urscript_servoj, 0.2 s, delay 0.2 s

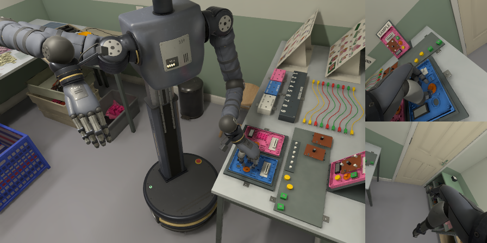R joints 53 124 -32 139 104 -58 31, 330 -370 1266, 0 0 -100, 100 0 0, 96, tips 15 -12 123, 21 106 124, 4 106 125, -13 107 122, -28 104 102. L joints 8 15 -44 105 -19 -91 76, 442 123 845, 0 -1 -100, -84 -54 1, 9, tips 15 -30 124, 15 -64 125, 7 -43 75, -10 -40 66, -21 -39 59. Torso joints 826. Base. Camera 900 -399 1740, -65 33 -68, 51 86 -7
servoj([0.9235, 2.1668, -0.5574, 2.4306, 1.8211, -1.0107, 0.5372]) # right
rq_move(0) # right
set_thumb([0.015, -0.012, 0.123]) # right
set_index([0.021, 0.106, 0.124]) # right
set_middle([0.004, 0.106, 0.125]) # right
set_ring([-0.013, 0.107, 0.122]) # right
set_little([-0.028, 0.104, 0.102]) # right
servoj([0.1371, 0.2684, -0.7628, 1.8273, -0.3319, -1.5838, 1.3189]) # left
rq_move(231) # left
set_thumb([0.015, -0.030, 0.124]) # left
set_index([0.015, -0.064, 0.125]) # left
set_middle([0.007, -0.043, 0.075]) # left
set_ring([-0.010, -0.040, 0.066]) # left
set_little([-0.021, -0.039, 0.059]) # left
set_torso([0.826])
set_base([0.000, 0.000, 0.0000])

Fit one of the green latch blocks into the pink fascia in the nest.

servoj([0.9229, 2.1662, -0.5557, 2.4297, 1.8219, -1.0117, 0.5372]) # right
servoj([0.2918, 0.2452, -0.7095, 1.6797, -0.2329, -1.5432, 1.2517]) # left
set_middle([0.006, -0.043, 0.074]) # left
set_base([0.000, 0.000, 0.0004])
